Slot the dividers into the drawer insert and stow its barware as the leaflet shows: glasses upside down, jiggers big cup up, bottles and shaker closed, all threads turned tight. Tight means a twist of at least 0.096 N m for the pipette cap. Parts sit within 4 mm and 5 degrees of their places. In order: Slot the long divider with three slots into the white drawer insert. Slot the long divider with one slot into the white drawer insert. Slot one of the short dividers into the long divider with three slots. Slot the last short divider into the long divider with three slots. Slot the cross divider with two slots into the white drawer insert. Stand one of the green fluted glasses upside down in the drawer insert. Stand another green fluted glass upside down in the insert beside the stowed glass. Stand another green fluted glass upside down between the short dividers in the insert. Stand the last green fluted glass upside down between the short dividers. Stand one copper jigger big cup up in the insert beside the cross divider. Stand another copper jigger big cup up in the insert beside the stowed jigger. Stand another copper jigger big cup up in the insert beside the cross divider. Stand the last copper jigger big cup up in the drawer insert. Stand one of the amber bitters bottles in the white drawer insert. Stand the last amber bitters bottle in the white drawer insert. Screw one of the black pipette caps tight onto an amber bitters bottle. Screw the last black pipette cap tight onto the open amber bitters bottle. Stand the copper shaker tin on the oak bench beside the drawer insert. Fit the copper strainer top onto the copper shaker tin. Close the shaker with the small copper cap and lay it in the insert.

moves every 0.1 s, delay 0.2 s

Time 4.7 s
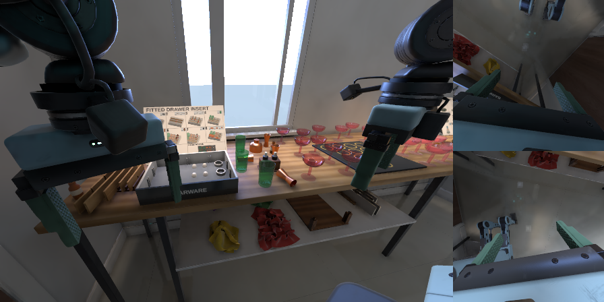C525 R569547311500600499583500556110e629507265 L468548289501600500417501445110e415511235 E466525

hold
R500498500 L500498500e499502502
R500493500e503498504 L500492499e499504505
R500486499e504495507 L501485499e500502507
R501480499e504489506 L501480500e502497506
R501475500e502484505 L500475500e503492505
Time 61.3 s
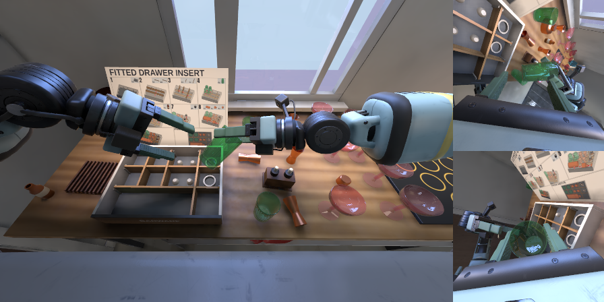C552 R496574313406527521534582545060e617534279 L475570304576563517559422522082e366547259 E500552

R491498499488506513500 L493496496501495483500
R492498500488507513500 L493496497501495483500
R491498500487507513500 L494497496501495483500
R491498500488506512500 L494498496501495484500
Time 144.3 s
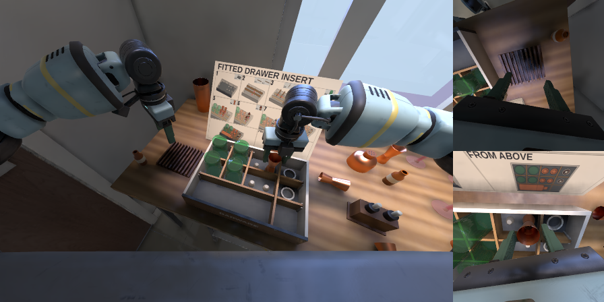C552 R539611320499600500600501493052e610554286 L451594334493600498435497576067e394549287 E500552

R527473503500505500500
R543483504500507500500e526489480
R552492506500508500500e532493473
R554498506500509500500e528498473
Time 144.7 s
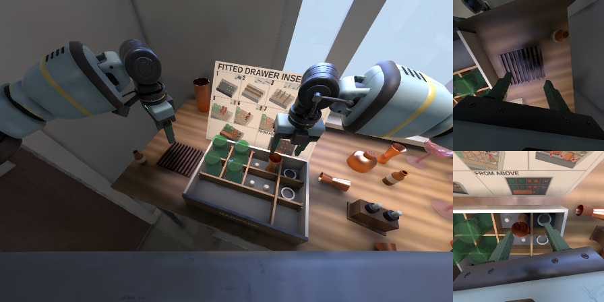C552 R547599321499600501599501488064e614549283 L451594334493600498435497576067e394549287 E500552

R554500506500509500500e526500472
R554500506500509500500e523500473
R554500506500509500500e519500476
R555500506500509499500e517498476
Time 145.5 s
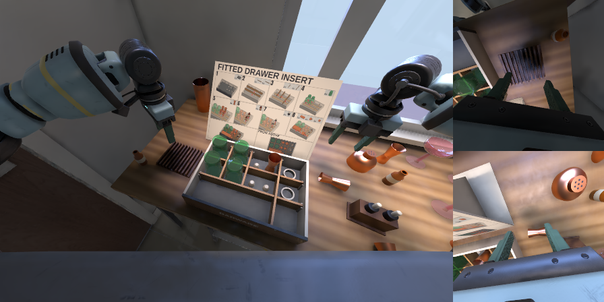C552 R595598327499600501592501462064e635547261 L451595334493600498435497576067e394549287 E500552

R554500506500509499500
R555500506500509500500
R555500506500509500500
R555500506500509499500
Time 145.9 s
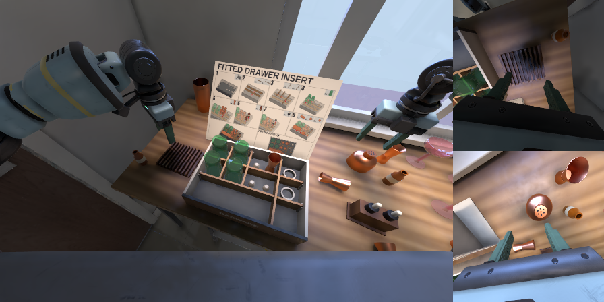C552 R619598330499600500587501450064e638547255 L451595334493600498435497576067e394549287 E500552

R554501506500508499500
R546503505500507499500
R533507504500506499500
R520508503
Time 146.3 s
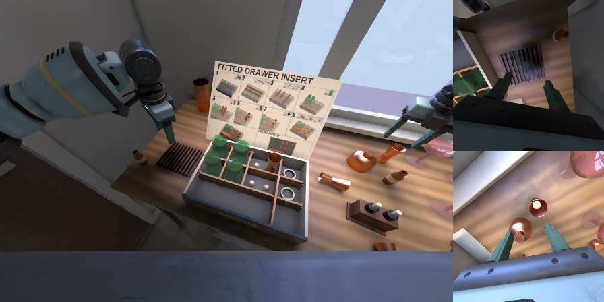C552 R644599332499600500579501439064e638548255 L451595334493600498435497576067e394549287 E500552

R510505502500501499500
R503502501
hold
R500500500
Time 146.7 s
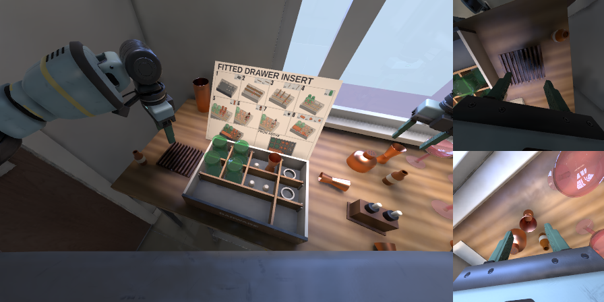C552 R651601333500600500577500436064e636548257 L451595334493600498435497576067e394549287 E500552

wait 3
R500511501500501501500e499501501
R501521502e498503502
R501522501
R501518500
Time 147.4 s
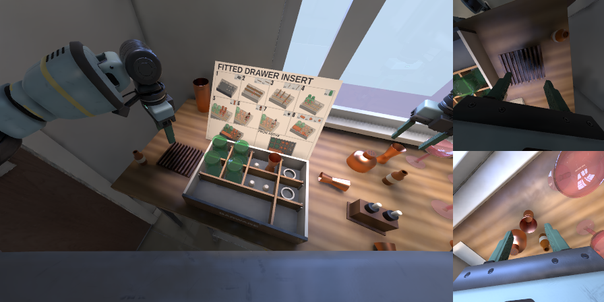C552 R652603333499600500576500435064e636549258 L451595334493600498435497576067e394549287 E500552

R500513500
R500510501
R500507500
R500504500
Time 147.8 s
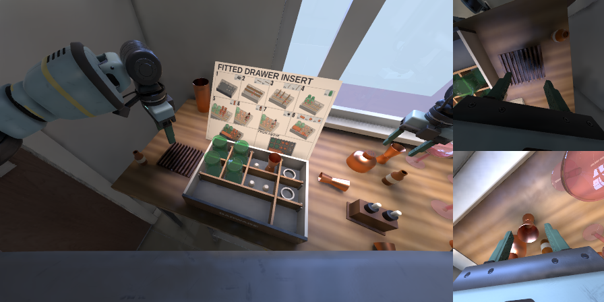C552 R652612334499600500576500435064e636551258 L451595334493600498435497576067e394549287 E500552

hold
hold
R500500500501500500460
R500500500500500500460
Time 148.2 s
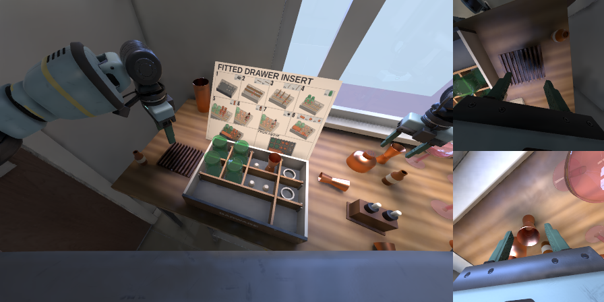C552 R652614334499600500576500435064e635552259 L451595334493600498435497576067e394549287 E500552

R500500500500500500460
R500500500500500500460
R500500500500500500490
R500500500500500500490
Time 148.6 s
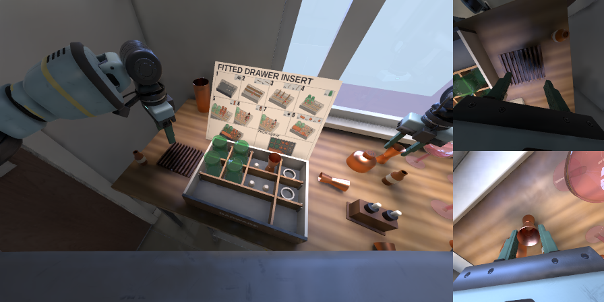C552 R652614334499600500576501435040e636552258 L451595334493600498435497576067e394549287 E500552

R500500500500500500490
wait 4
R500483500
R500465500500501500500
R500454499
R498451498500502500500
R490452497500504500500
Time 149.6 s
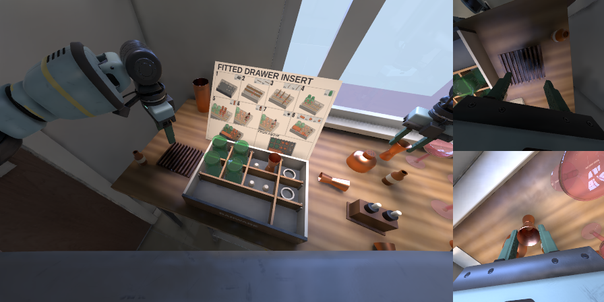C552 R652606334499600500576501435040e636549258 L451595334493600498435497576067e394549287 E500552

R479457495499505500500
R466470491499506500500
R456483488500507500500
R451493487500507501500
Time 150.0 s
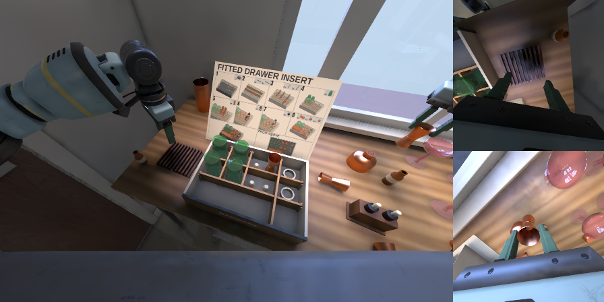C552 R647586332500600500572500431040e637543257 L451595334493600498435497576067e394549287 E500552

R450498487500507501500e504499493
R449501487499507501500e502498496
R449501487499507501500e500499500
R449500487500507501500e499499502
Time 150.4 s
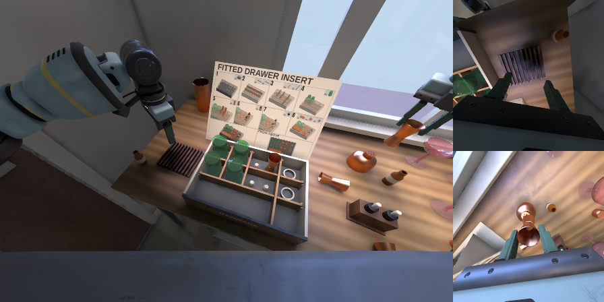C552 R627581327500600501564500423040e639543252 L451595334493600498435497576067e394549287 E500552

R449501487500507501500
R449501487499507501500
R449501488499507501500
R449500490500507501500
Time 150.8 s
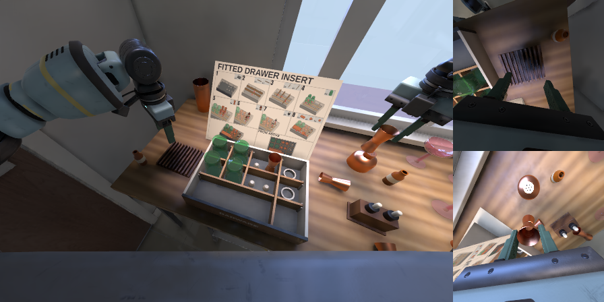C552 R605580321500600501556501417040e639542253 L451594334493600498435497576067e394549287 E500552

R448500492500507500500e488495521
R448500496500507500500e483494527
R448500501500508501500e478496531
R449500505499508501500e474496533
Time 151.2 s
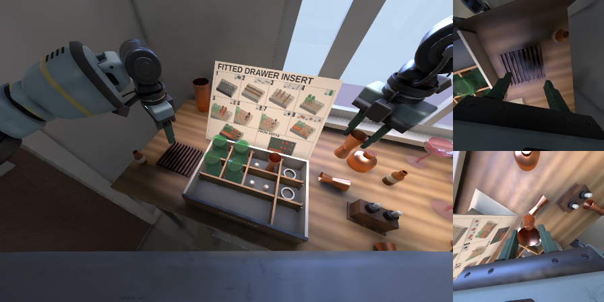C552 R579580315500600500545500411040e632540264 L451594334493600498435497576067e394549287 E500552

R449499509500507500500e471494533 L500499500501500500500
R450501510500507500500e468495532
R449500512500507500500
R449500512500507501500
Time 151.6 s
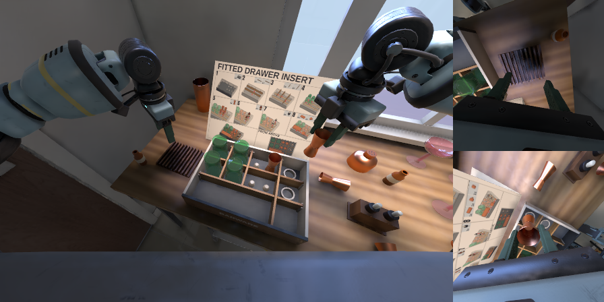C552 R559580317500600500536500407040e623538275 L451594334493600499435497576067e394549287 E500552

R451505511500507501500
R458515510501506500500
R466526508500506500500
R481531505
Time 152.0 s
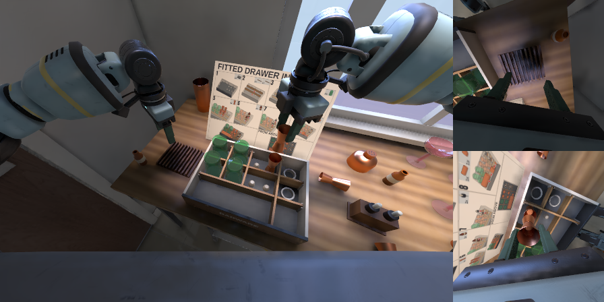C552 R534582323499600500524500403040e602538290 L451595334493600499435497576067e394549287 E500552

R495531502
R501521500501501500500
R501510500e502501499
R500503500
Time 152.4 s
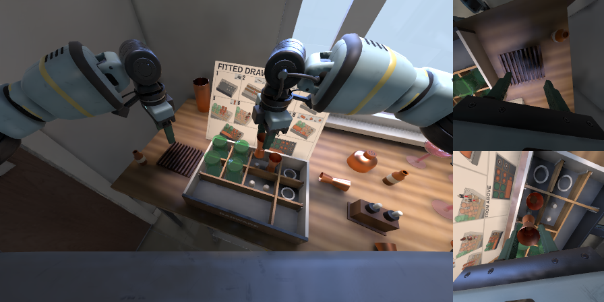C552 R527594324499600499520499402040e598544293 L451594334493600499435497576067e394549287 E500552

hold
hold
hold
hold
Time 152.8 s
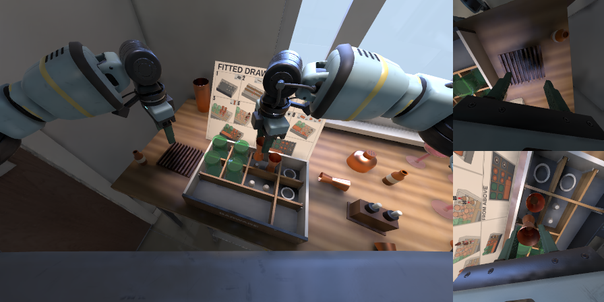C552 R527597324500600500519500402040e598544293 L451595334493600499435497576067e394549287 E500552

R500500500
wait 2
R500513499
R501524499
R501526499
R500521500
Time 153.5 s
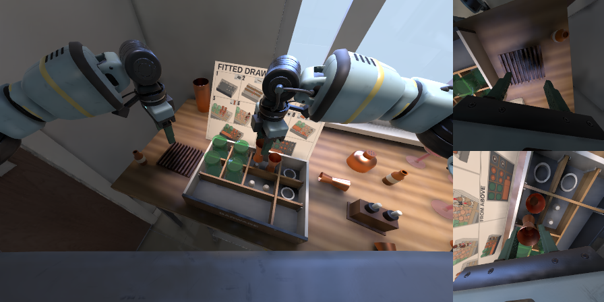C552 R528601324500600500519500402040e598545293 L451595334493600499435497576067e394549287 E500552

R500517500
R500513500
R500510500
R500506500
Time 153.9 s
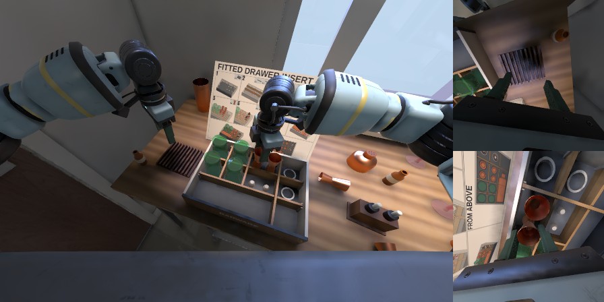C552 R528609324500600500519500402040e598550292 L451595334493600499435497576067e394549287 E500552

R499503500
hold
hold
R500502500499500500512
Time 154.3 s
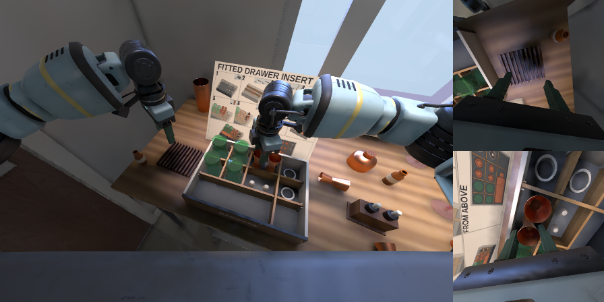C552 R528611324500600500519500402040e598552293 L451595334493600499435497576067e394549287 E500552

hold
R500501500
hold
R500497500
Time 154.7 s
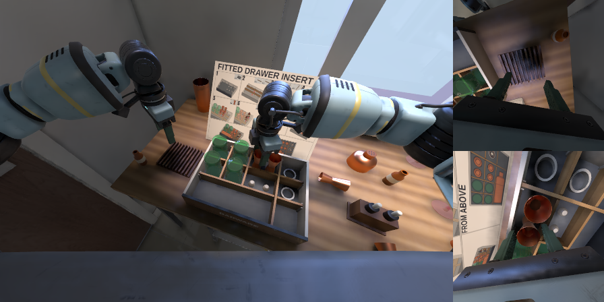C552 R528612324500600499519499402052e598552292 L451595334493600499435497576067e394549287 E500552

R500485500
R501472500500501501505
R509466497501506503500
R519469494501510505500
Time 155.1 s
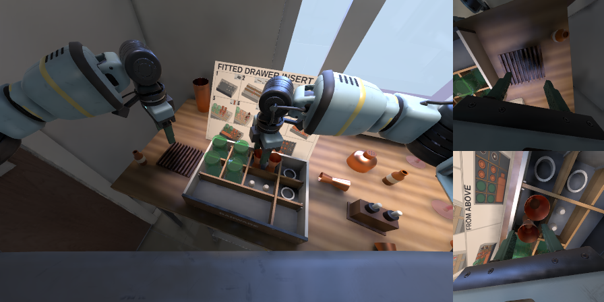C552 R528607324500600499519499402052e598551292 L451595334493600499435497576067e394549287 E500552

R533483490501512505500
R543500487501512505500e546500469
R548510486500511505500
R548511486500511505500
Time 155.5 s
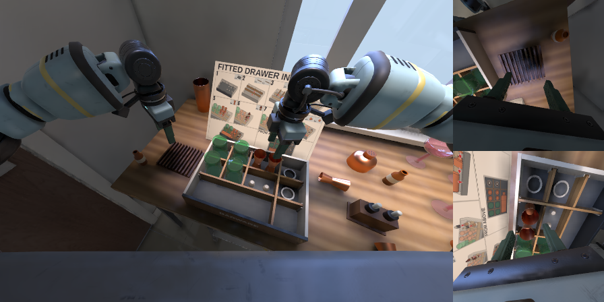C552 R539597321493600502504502400057e609546287 L451595334493600499435497576067e394549287 E500552

R547512485501511505500
R547512485501510505500
R547512486500510505500
R547512486500511505500
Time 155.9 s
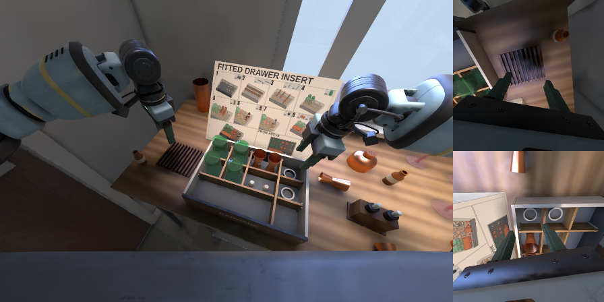C552 R560602314485599505487503401057e628549269 L451595334493600499435497576067e394549287 E500552

R547512486501511505500
R548512486501510505500
R548512486501510504500
R545512487500510504500
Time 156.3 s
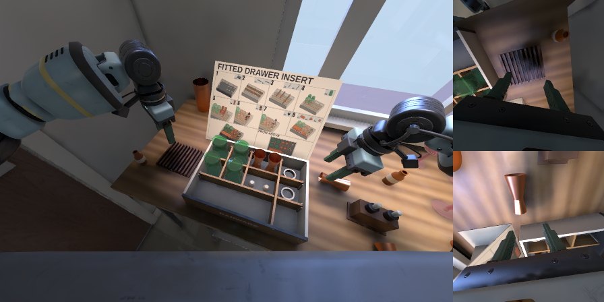C552 R581608308478597508470502404057e641550247 L451595334493600499435497576067e394549287 E500552

R536514490500509504500
R526515493501507503500
R515511497
R507505499500501501500
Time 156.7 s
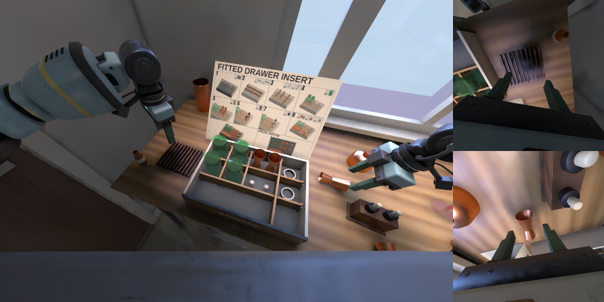C552 R598613304474596513457500410057e646549229 L451595334493600499435497576067e394549287 E500552

hold
hold
hold
R500500500
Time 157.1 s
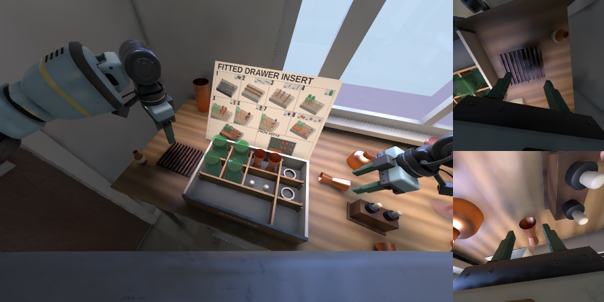C552 R601616303473595513455500411057e646548226 L451595334493600499435497576067e394549287 E500552

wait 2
R497510501500500499500
R495520503500499499500
R495521503499499499500
R496517503
R497512502
